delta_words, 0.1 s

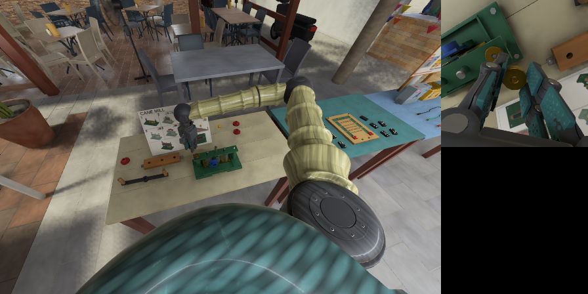R -165 655 537, -1 100 0, -88 -1 47, 27. Base. Head -33 51. Camera 845, 0 78 63, 100 0 0

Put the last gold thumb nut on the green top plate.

R right 52 up 18 away 10 ccw 13 close 27 B500500500
